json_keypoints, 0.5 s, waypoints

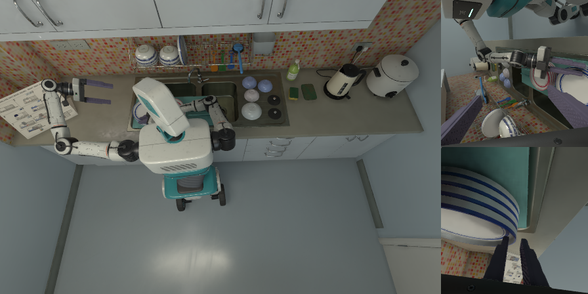R 416 306 74, 22 79 -57, -96 27 0, 23. L 402 362 398, 8 -86 -50, -5 50 -86, 128. Base. Camera -391 -174 1350, 39 -3 -92, -12 -99 -2
{"right": {"points": [390.1, 211.6, 143.1, 436.8, 300.6, 74.3, 395.9, 312.0, 74.3]}, "left": {"points": [392.5, 465.4, 458.6, 398.4, 399.3, 334.2, 405.1, 325.0, 462.1]}, "base": [0.0, 0.0, 0.000]}

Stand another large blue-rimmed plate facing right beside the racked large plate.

{"right": {"points": [390.4, 210.1, 140.1, 426.4, 303.0, 72.5, 407.2, 308.4, 72.6]}, "left": {"points": [392.1, 465.3, 458.6, 398.4, 399.2, 334.3, 405.1, 325.0, 462.1]}, "base": [-0.4, -0.1, 0.000]}
